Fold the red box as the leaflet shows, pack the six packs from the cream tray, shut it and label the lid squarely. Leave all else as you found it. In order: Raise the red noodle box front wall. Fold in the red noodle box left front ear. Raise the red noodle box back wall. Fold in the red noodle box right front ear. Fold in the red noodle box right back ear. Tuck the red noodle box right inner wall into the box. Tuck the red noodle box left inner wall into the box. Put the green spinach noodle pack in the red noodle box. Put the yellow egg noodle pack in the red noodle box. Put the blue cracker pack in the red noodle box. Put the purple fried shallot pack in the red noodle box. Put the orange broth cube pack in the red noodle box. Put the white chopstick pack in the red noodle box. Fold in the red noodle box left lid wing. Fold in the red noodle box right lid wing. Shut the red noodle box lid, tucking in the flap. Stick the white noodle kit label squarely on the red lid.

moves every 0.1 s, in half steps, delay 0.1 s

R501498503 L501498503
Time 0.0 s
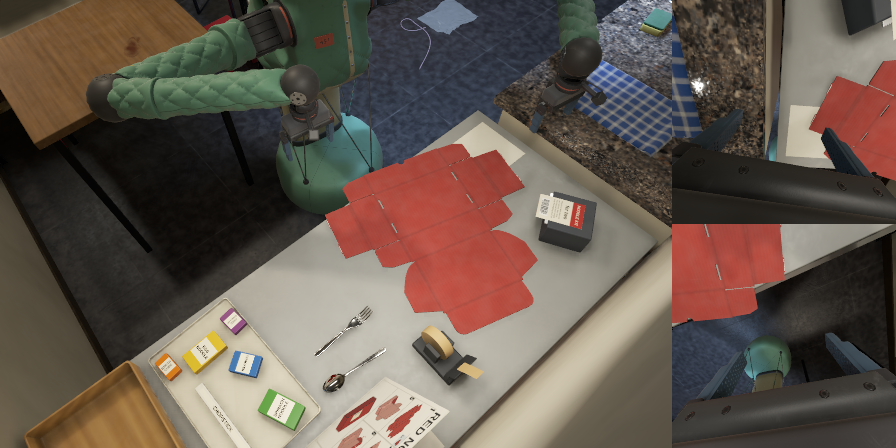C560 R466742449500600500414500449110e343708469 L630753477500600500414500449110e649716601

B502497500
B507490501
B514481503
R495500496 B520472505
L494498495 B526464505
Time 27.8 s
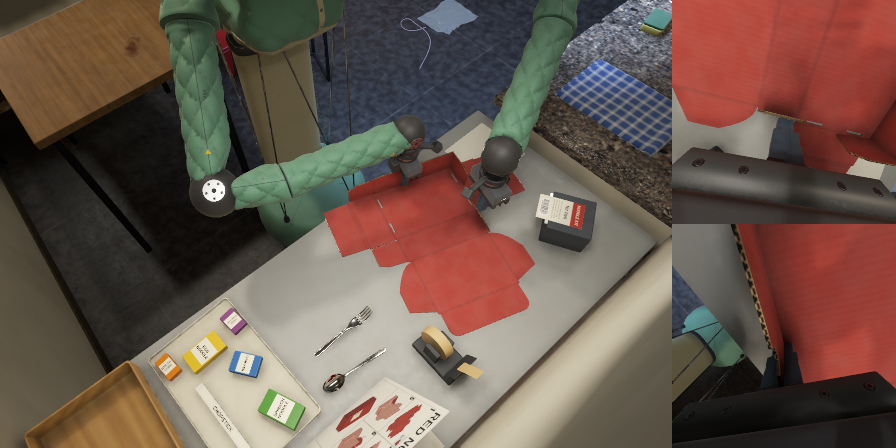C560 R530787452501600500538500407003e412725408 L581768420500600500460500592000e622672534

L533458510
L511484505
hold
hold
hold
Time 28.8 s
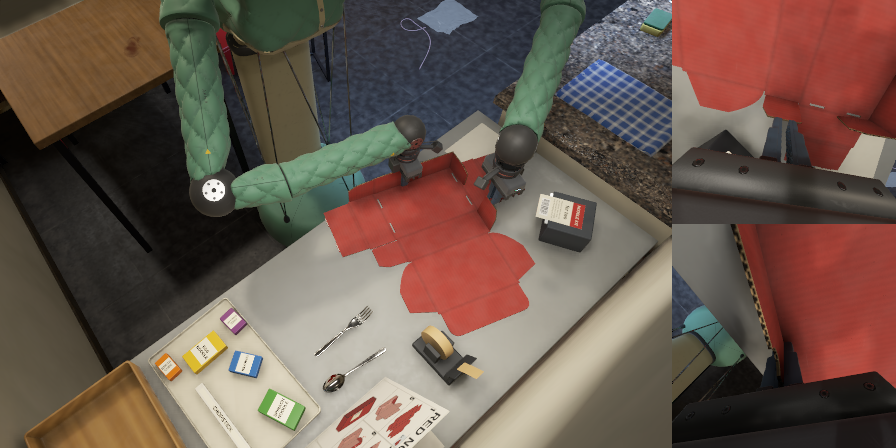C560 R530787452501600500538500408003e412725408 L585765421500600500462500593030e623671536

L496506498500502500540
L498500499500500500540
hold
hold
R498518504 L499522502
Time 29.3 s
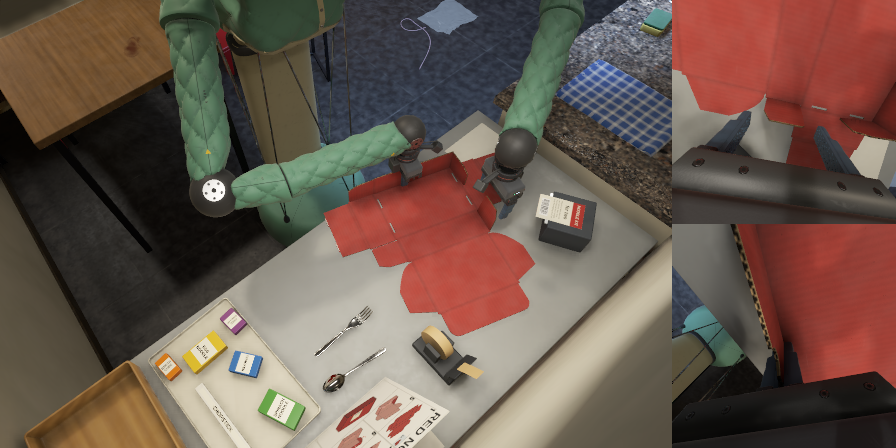C560 R531787452501600500538500408003e412725408 L585766420500600500463500593089e623672535

R498522504 L499548502e487528481
L497558503e485534480
L497544503e488526483
R497524503 L493528515
L492506523
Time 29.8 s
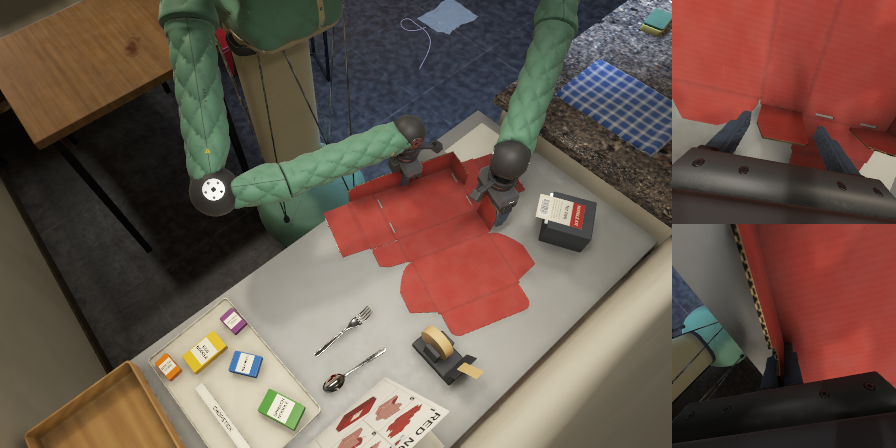C560 R531787452501600500538500408003e412725408 L585777422500600500463500593089e622677534

L491488529
L491478529
L492470532
L488468536
L481472542
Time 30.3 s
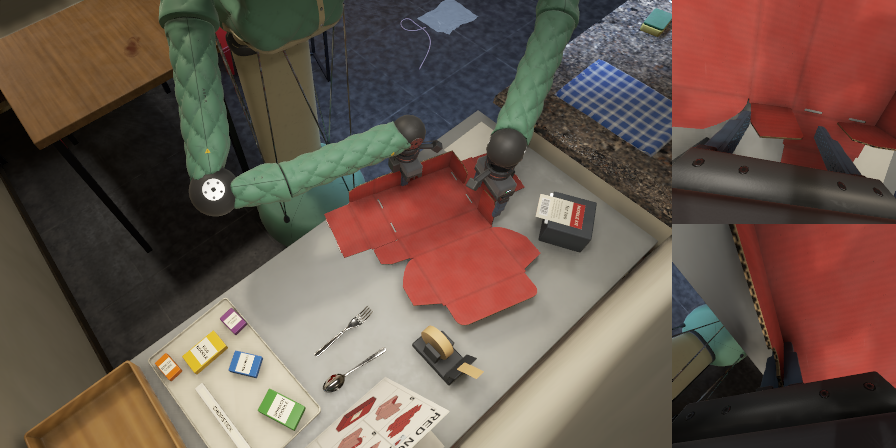C560 R530787453501600501540500408003e412725408 L583771429500600499463501593090e625674541

L478476549
L476482553e510490522
L475488555
L475496555
L475504557
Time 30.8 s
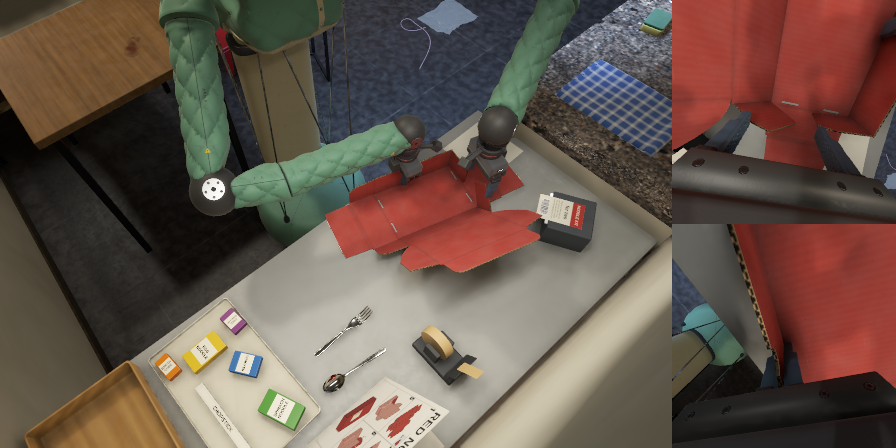C560 R530787453501600501540500408003e413725408 L578767440501600498463502593089e628671549

L479514552
L480518544
L484520535
L490522528504498500500
L494518519
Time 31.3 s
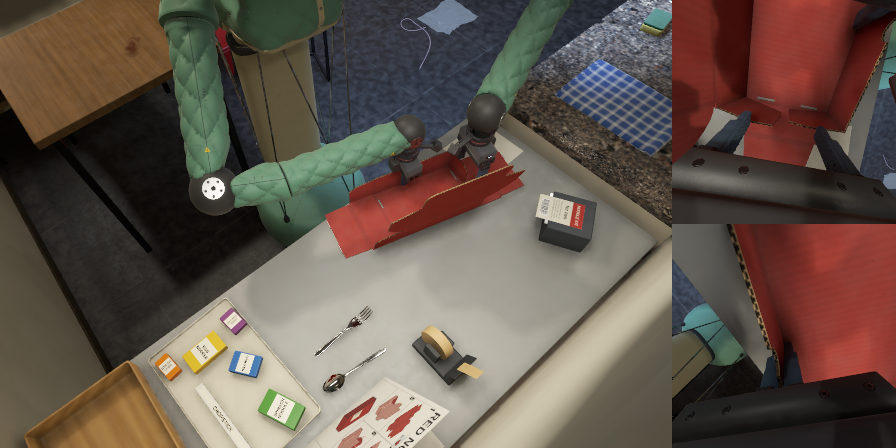C560 R530787453501600501540500408003e413725408 L574769450501600498463502593088e630672556

L496516509
hold
hold
R498516499499500502537
R499510502
R499504502500500500500
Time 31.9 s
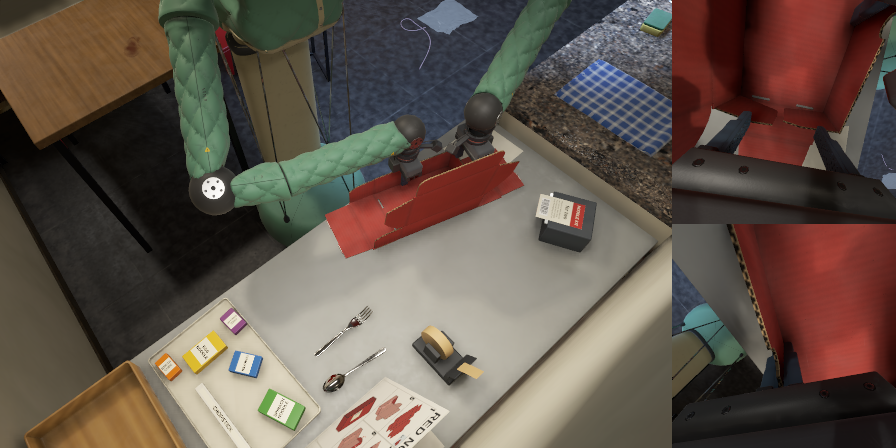C560 R530788453501600501540500408013e413726408 L574770451501600498462502593088e630672556

R496492500
R466482487
R435474473 L497510503
R417472465
R414474461500502500500
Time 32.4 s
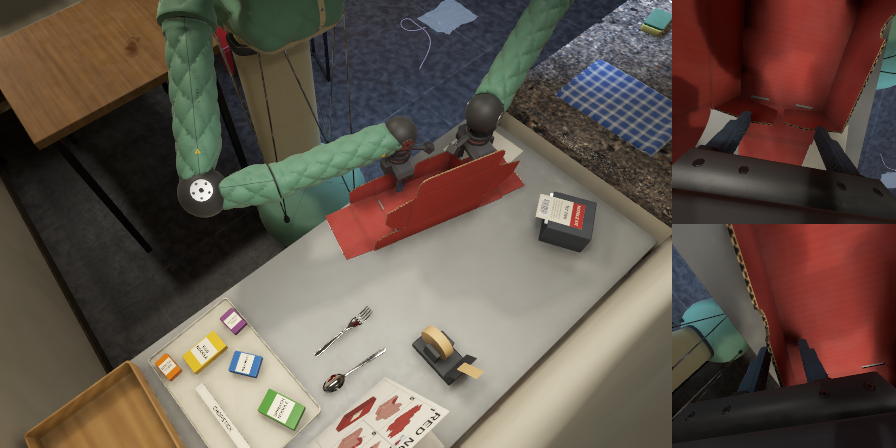C560 R520784448501600501540500408040e401722405 L574770451501600499462501592088e630672556

R414474461e417466485
R419476461
R419476461499502502500
R423478461
R455484464
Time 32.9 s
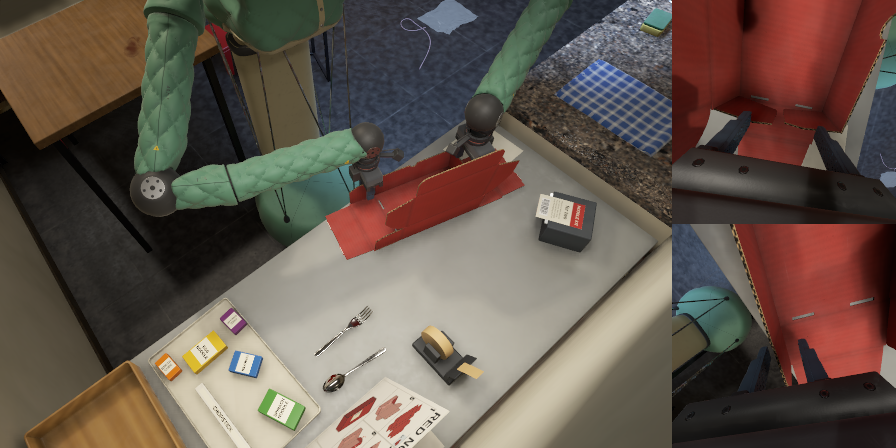C560 R500778438501600500538500408040e379714402 L574770451501600499462501593088e630672556

R490492465
R515498463
R523500458
R533498460
R543498462
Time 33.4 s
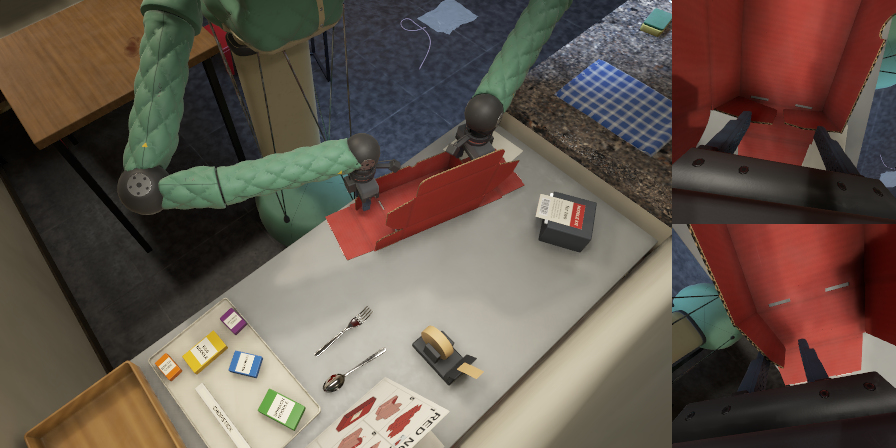C560 R502777428500600500538500408040e379712401 L574770450501600499462501592088e630672556

R554498474
R559498487
R562498504e568504495
R559498516
R553496528
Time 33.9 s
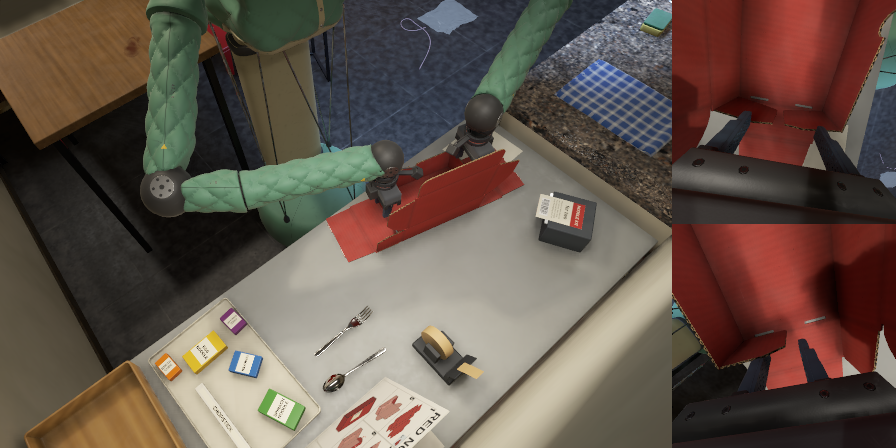C560 R517777425500600500538500408040e394713400 L574770450501600499462501592088e630672556

R544498539
R532498545
R522498549
R512498551 L498510504502500501500
R500494544
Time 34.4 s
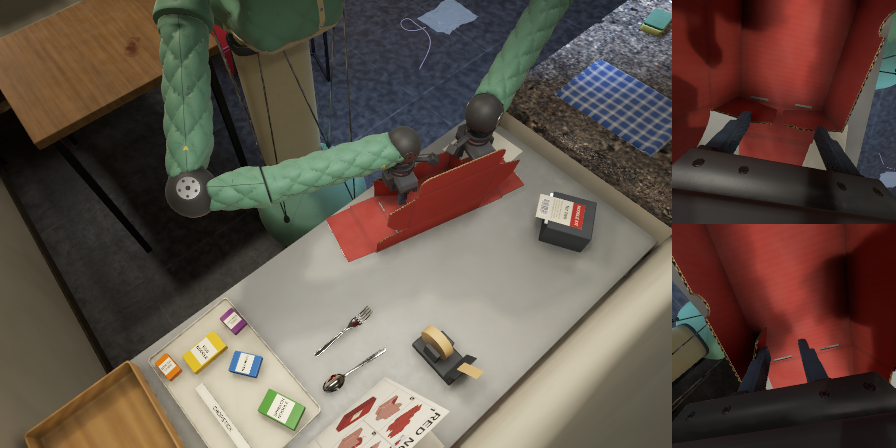C560 R525777436500600500538500408040e404716402 L574770451501600500462501592088e630672556

R493464515
R486436483502500496500
R466428458507500485500 L497510501
R445446451512500473500
R428470446517500457500
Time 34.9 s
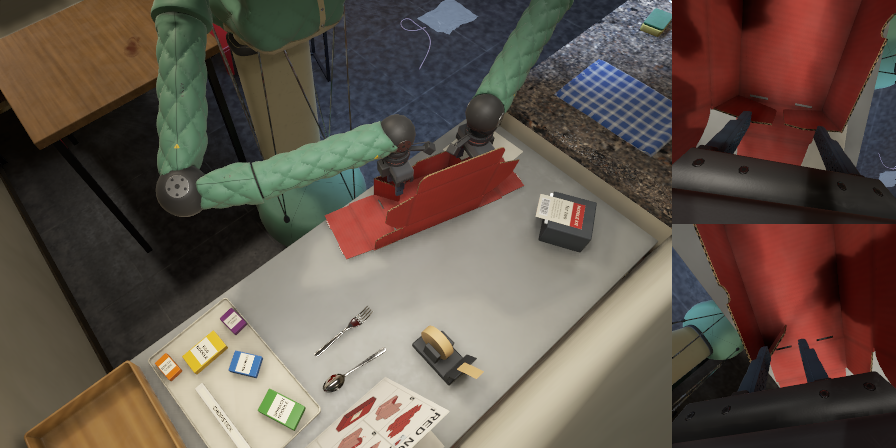C560 R520765432510599504538500408040e391712400 L574770451500600500462500592088e630672556

R418488448521500448500e312496527
R413496445524500443500e302492545 Le495504487
R415494440525500439500e312486556
R446504421520500450500
R486518399514500465500
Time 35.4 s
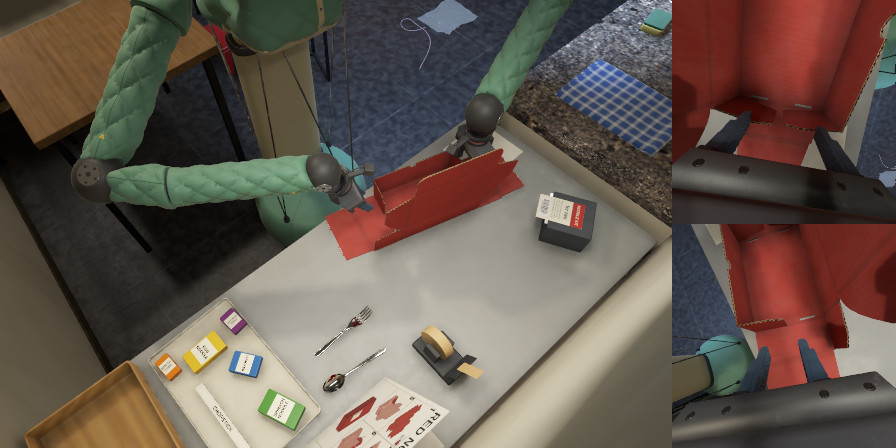C560 R500763416553582522539500408040e346709410 L574770451501600500462500592089e630672556

R525534401510500478500
R543544420506500487500
R550552463
R550556501499502497500
R534540517
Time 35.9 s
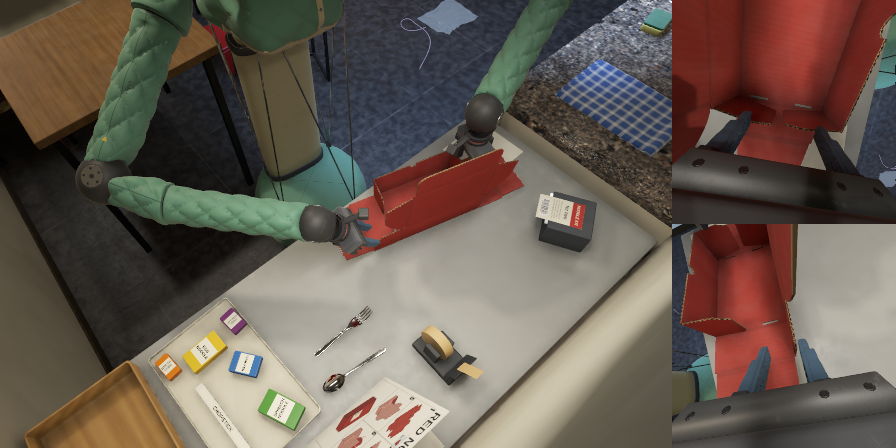C560 R509775401562574526539500408040e352717411 L574770451501600500462501592088e630672556

R515518511
R503500503500500500500
hold
hold
R495498515499506502500
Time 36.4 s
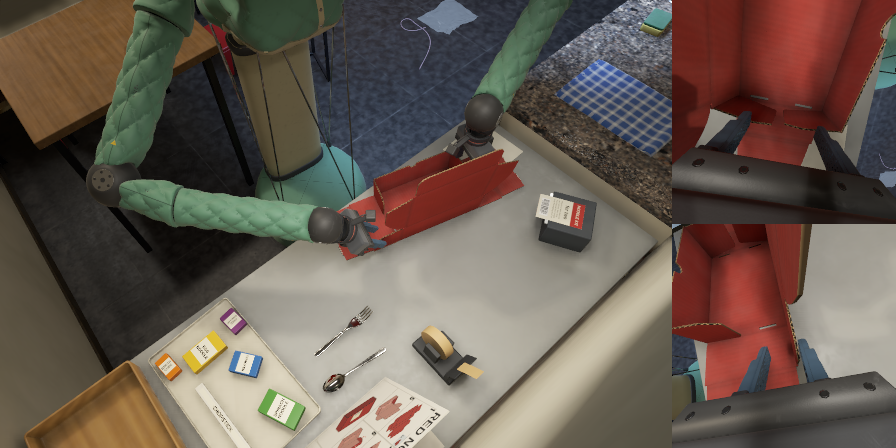C560 R511777402562574526538500408040e354719411 L574770451501600500462501592088e630672556

R491498529498516504500
R493498536497534507500e490514513
R500498535497550512500e499526517
R505498533499558513500
R511498534501562513500
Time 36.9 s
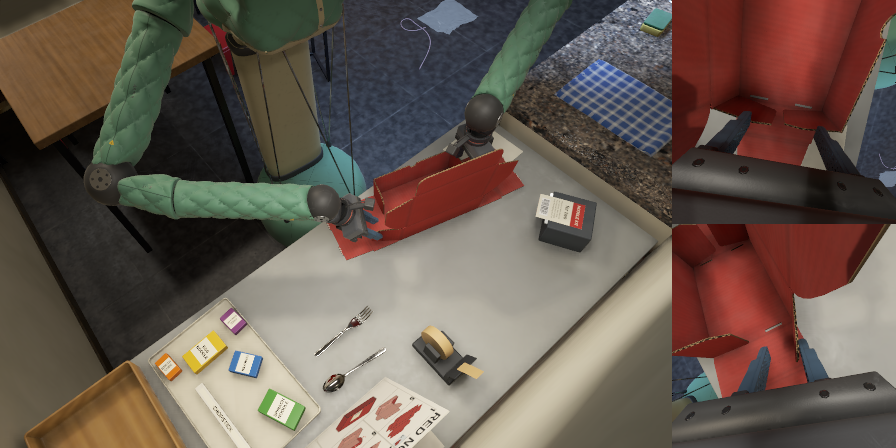C560 R511777410560580501501500400040e351722415 L574770451501600500462500592088e630671556

R516498533502570516500
R520498533502576516500
R529498533505586518500
R540498533511596520500
R547498528516604518500
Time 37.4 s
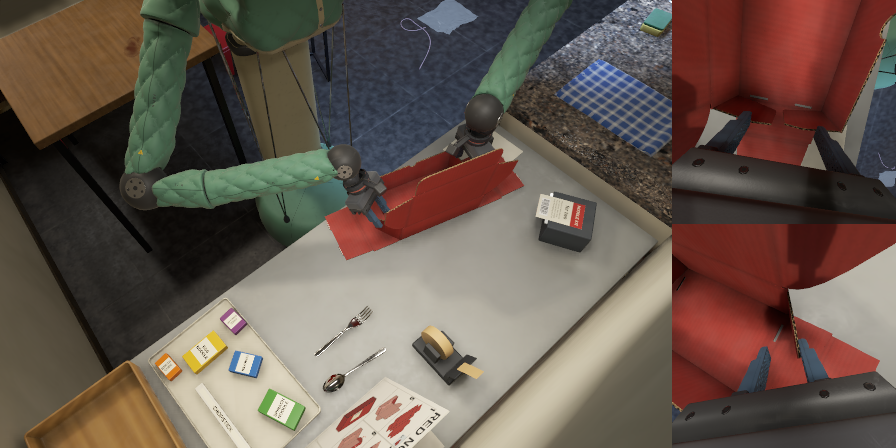C560 R516777417539588472440501420040e370742422 L574770451501600500462500592088e630671555

R550498525515600516500e660576539
R550498520510570511500
R550496516506538507500
R549498509
R549498502
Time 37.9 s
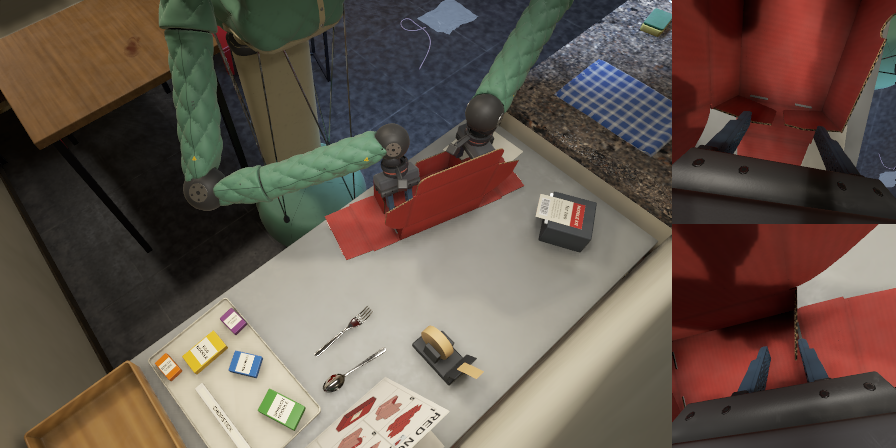C560 R529777422514593465407500462040e399754430 L574770451500600500462500592088e630671555

R549498494
R546496486
R539496476
R526492477503500499500
R498470504508500501500e515490491
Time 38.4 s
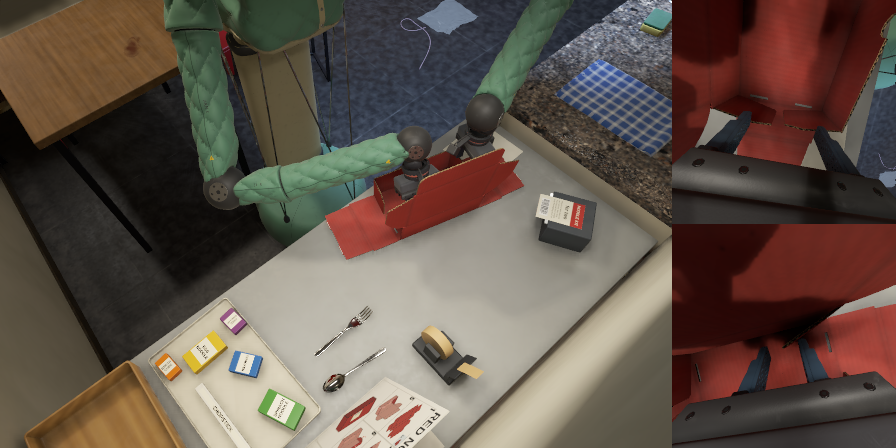C560 R541777418514593466407500462040e410753429 L574770451500600500462500592088e630671555

R471446535515500505500e504492491
R455434550519500506500e501494494
R456438548518500508500e499486487
R473462530511500505500e502482486
hold
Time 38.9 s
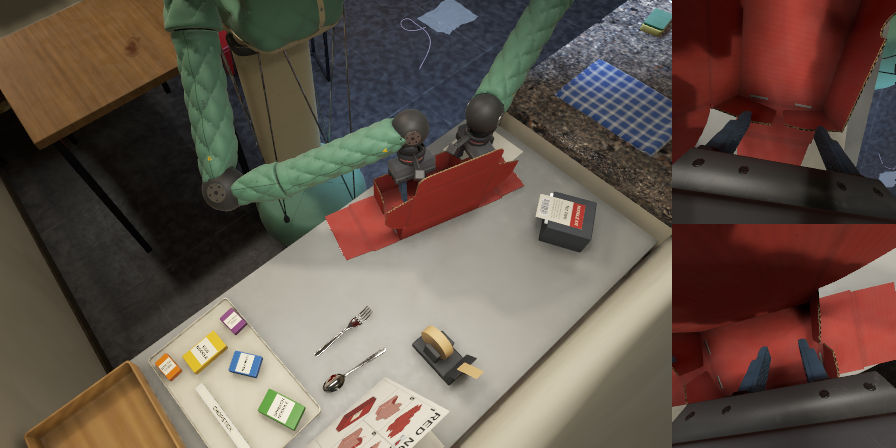C560 R533764427509597478407500462040e409750426 L574770451500600500462500592088e630671555

hold
R497498501
hold
hold
R496496500
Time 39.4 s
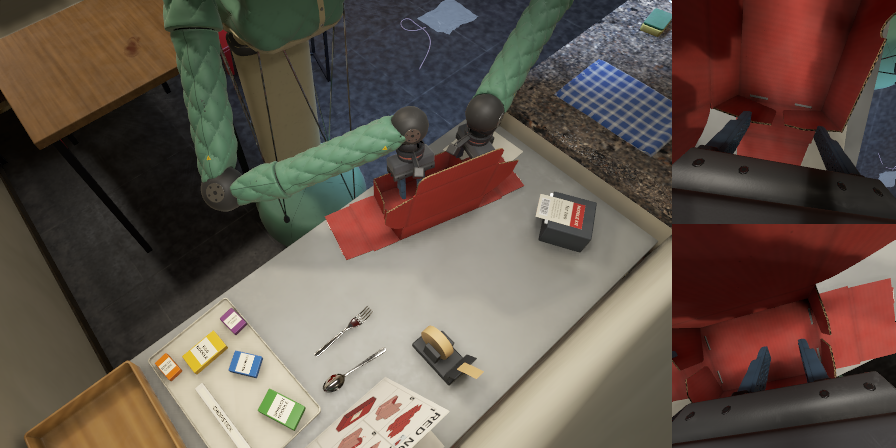C560 R533764427509597478407500462040e409750426 L574770451500600500462500592088e630671555

hold
R496498500
hold
hold
R490498498502500501460
R446498489504498502500
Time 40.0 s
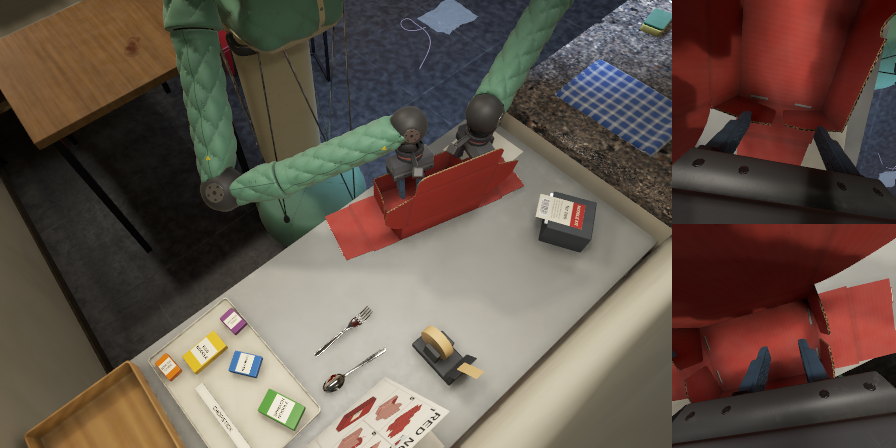C560 R532764427509597479407500462040e408750426 L574770451500600500462500592088e630671555

R396498477507496503500
R369502470509496504500
R371508466511496505500e377476486
R384524461513494506500e382450471 L499516502502498501500
R397538456513494506500e393448474 L499520502504494502500
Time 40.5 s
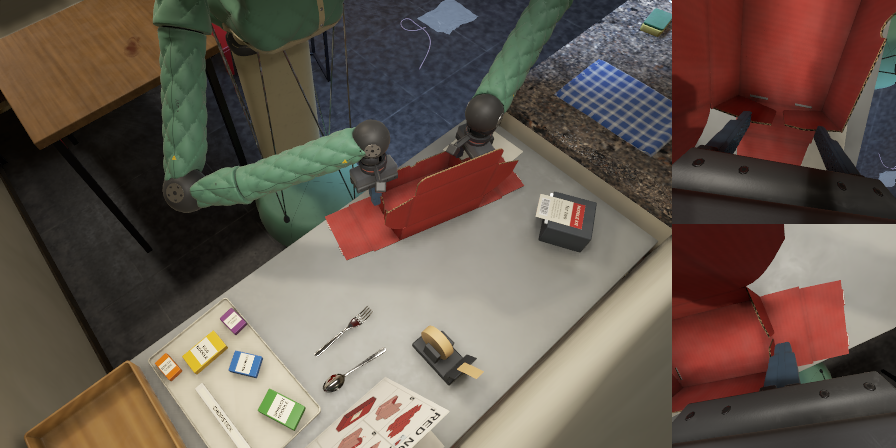C560 R504766419506599487409500458000e379744423 L574770451500600500461500592088e630671555

R405548453513494506500e403462491 L497522501505496502500
R407550454513496506500 L494522499505498502500
R409548454513496506500 L488524497
R412550456513494506500 L485524495
R441550469509496504500 L481526494
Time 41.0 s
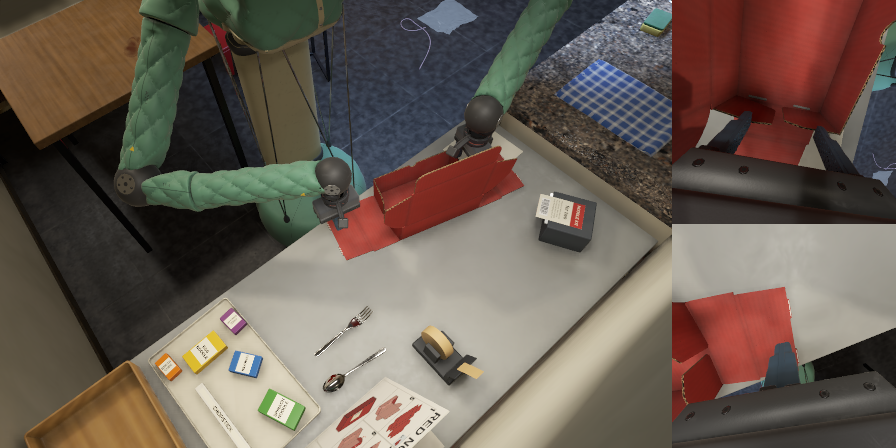C560 R480779407501600498411500454000e355736423 L572770450500600501459499591087e629672553

R475548487 L482526492
R496536498 L484526493
R505520502 L486526496
R515508507 L487526499
R517504510 L489526500
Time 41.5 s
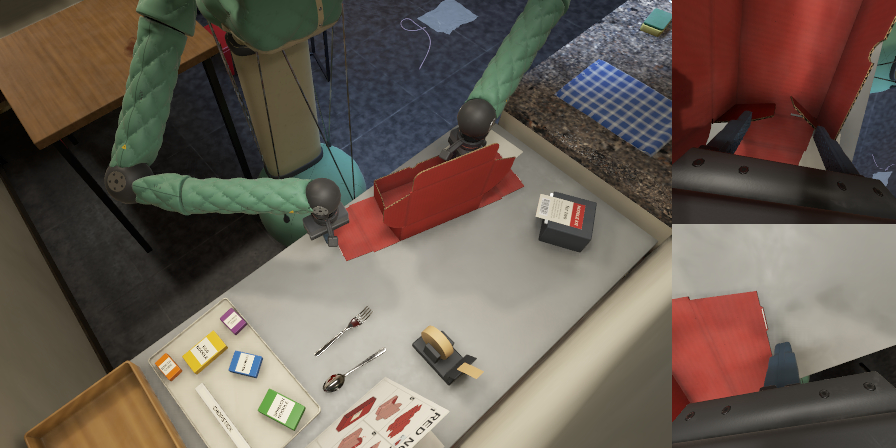C560 R477788406500600500412500453000e353738425 L568770448500600502460498591087e628673550

R514500508 L492524499
hold
hold
hold
R505496504487500494500
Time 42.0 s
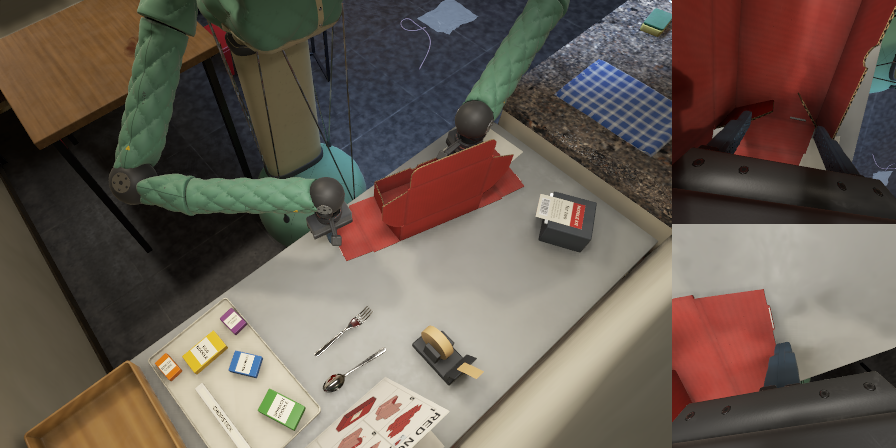C560 R479788406500600500411500454000e354739425 L567770448500600502460498592087e628673549

R505496504474500489500
R505494504462500483500
R506490507457504478500 L500522504
R505488509466516478500 L500522504503498503500
R507486510477526479500e485516524
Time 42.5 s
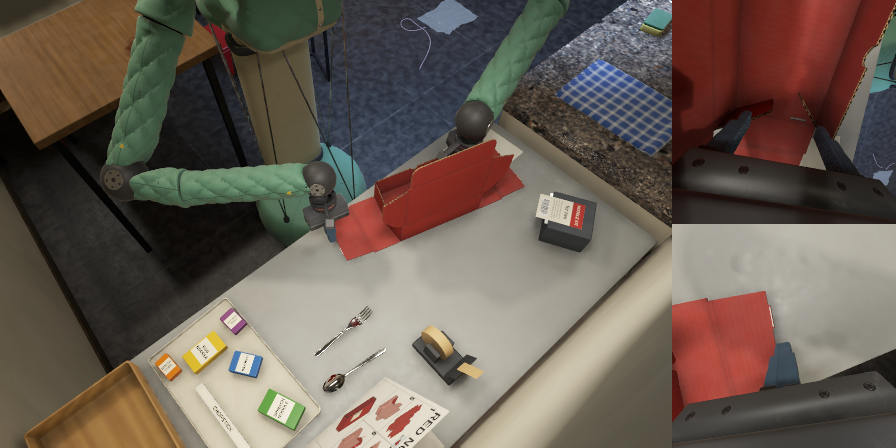C560 R479787406513595471409499459000e347740430 L567770447500600502461498592088e628673549

R507480508490526484500e498514514
R507476508502518486500e499506506
R510476502528504471500
R511478496554494454500
R512476497563484443500
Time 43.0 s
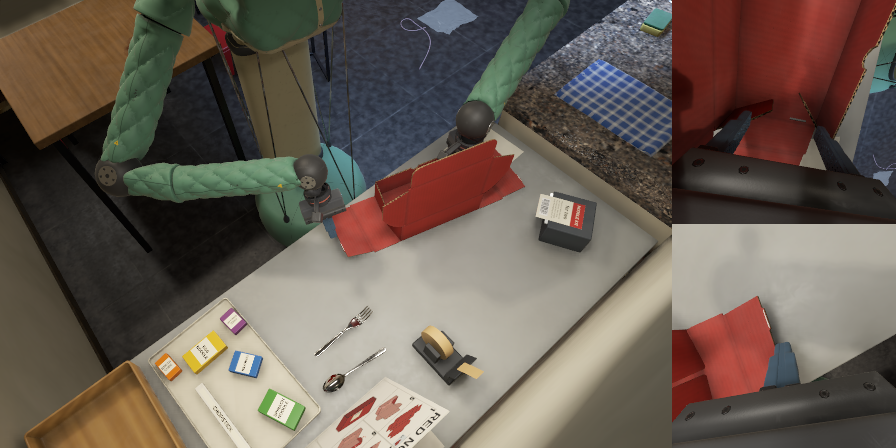C560 R480783407530594482407524471000e339738433 L567770447500600502460498592088e628673549

R517476506558476439500
R522474514551470435500e468524547
R531470523544472432500e493560565
R540470527538478431500e513574567
R540494523520488461500e528552535
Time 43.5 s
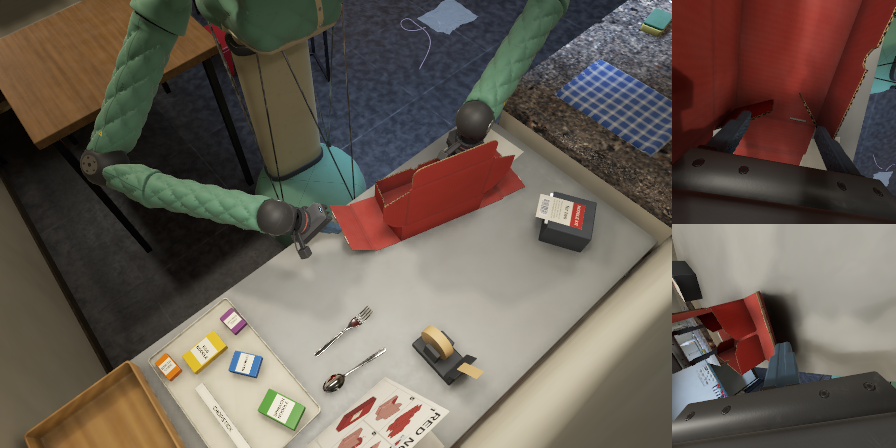C560 R487776410573560531444580477000e331744445 L568770447500600501460499592089e628673550

R536528518501496498500
R536544518490498522500
R533540519488498527500
R534502517495500506500
R534464517505500485500
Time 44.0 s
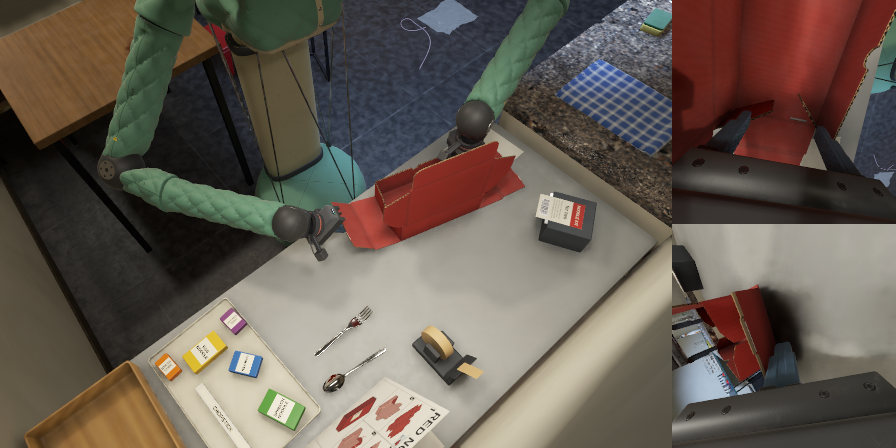C560 R495783413569566531440575473000e340748443 L568770447500600501460499592089e628673549

R523462512508500482500
R513480510
hold
hold
hold
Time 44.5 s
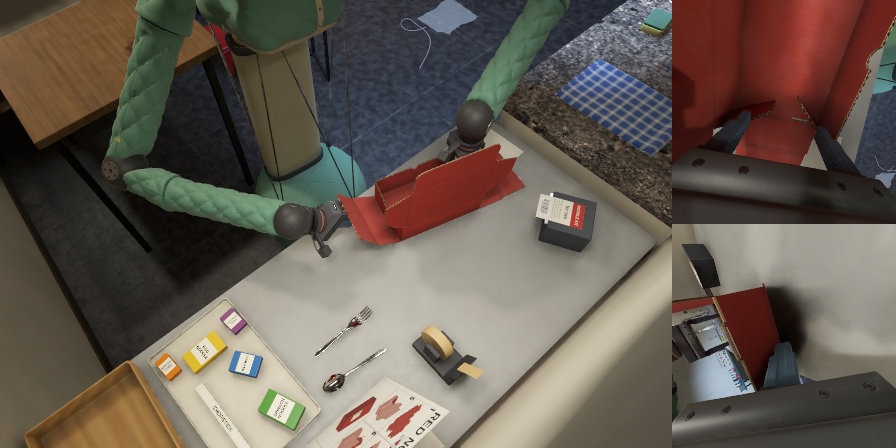C560 R497778415574559533446581476000e340749444 L568770447501600500460500592090e628673550

R510490507500500500540 L496524509506498505505
R519482511500500500540
R539470520500500500540 L496524509
R552464526499500502540
R554474526499500502529
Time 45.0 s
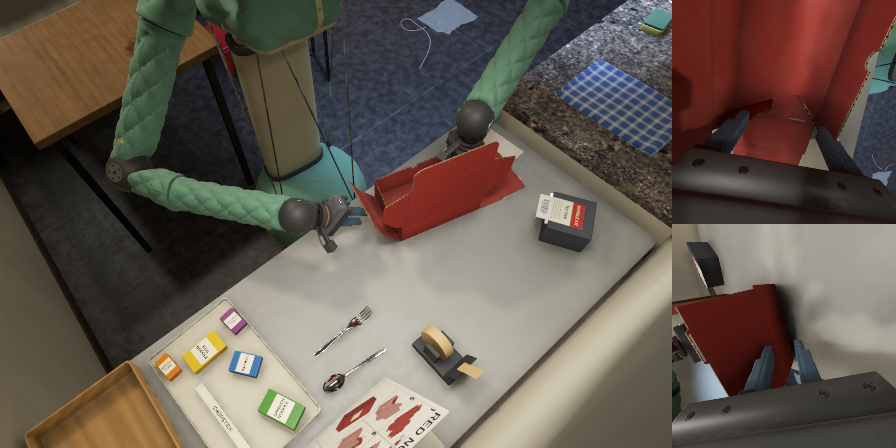C560 R504773418574559533446581477048e345751442 L567770447499600502460498592093e628673549

R549484522498500505500
R545488522493500515500
R548480524489498526500
R552482526484498535500
R551488523481500542500
